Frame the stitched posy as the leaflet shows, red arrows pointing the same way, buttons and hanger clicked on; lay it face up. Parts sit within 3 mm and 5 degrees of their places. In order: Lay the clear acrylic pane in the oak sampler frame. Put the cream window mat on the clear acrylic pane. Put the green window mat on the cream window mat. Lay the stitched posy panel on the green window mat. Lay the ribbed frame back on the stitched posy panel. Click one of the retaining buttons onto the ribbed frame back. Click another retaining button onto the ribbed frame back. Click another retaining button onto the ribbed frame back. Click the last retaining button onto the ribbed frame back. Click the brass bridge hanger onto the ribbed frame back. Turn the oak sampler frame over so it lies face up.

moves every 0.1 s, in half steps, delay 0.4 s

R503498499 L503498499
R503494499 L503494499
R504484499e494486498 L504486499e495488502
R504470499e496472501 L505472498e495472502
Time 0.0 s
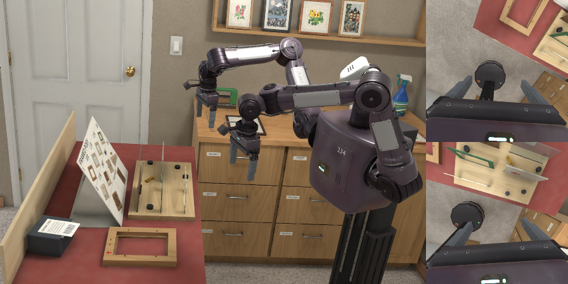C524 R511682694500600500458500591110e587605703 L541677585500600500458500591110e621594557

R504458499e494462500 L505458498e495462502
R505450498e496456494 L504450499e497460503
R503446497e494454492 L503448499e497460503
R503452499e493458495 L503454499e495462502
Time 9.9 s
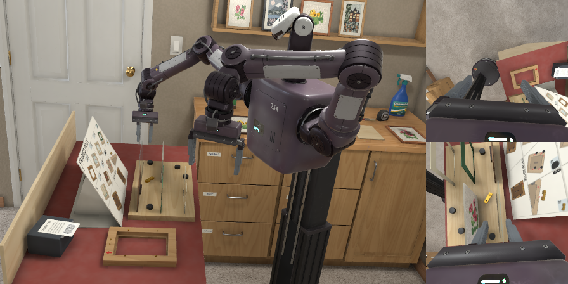C524 R448720716503591458400500493039e508613717 L515644521500600500404500530110e592566510

hold
R505510493
R503522484
R504534478
R504540476500500500461
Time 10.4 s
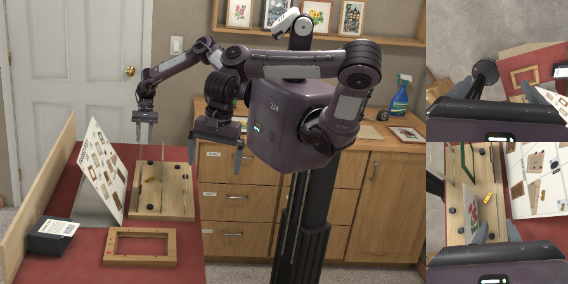C524 R448720717503591458400500493039e508613716 L515644521500600500404500530110e592566510

R505532480
R504520489
R505508493
hold
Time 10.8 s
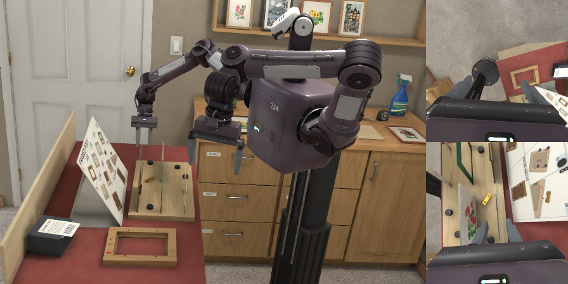C524 R447726713503591458400500493039e508616717 L515643521500600500404500530110e592566510

hold
hold
hold
R504496499
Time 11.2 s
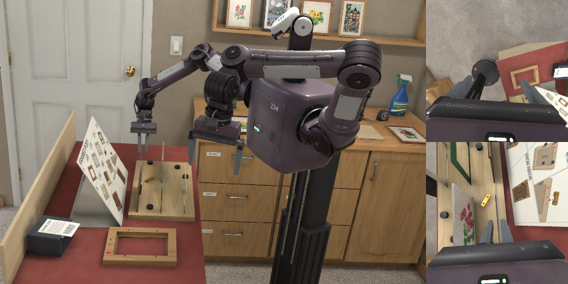C524 R447730711503591458400500493009e507621717 L515644521500600500404500530110e592566510

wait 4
R507496498
hold
hold
hold
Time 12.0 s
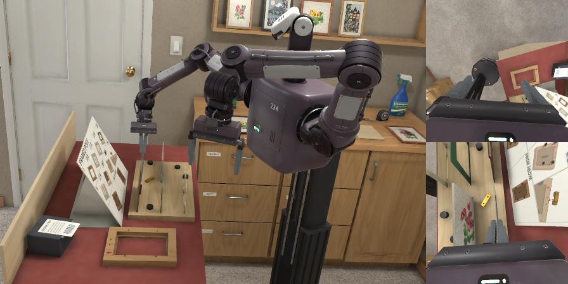C524 R447730711503591458400500493003e507621717 L515644521500600500404500530110e592566510

R505484498
R505470498
R506446496498504499500
R506424489496510499500
R507406479497518497500
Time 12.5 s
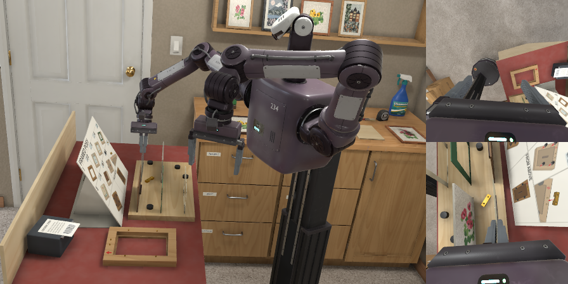C524 R448730711503591458400500493003e507620717 L515644521500600500404500530110e592566510

R510400465496526494500
R512406447494528494500
R513416433492528493500e548458502
R514430418492528493500
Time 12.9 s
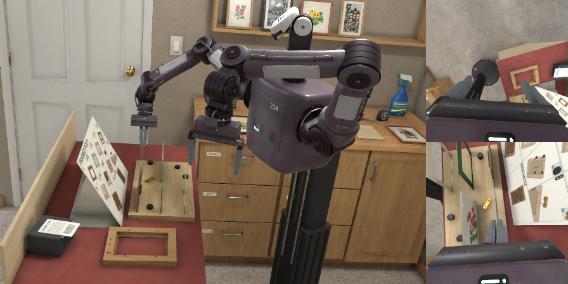C524 R448720710502590457400501497003e510611717 L515644521500600500404500530110e592566510

R516442408492530493500
R516456400494530494500
R516466395494528494500
R516476393492528493500
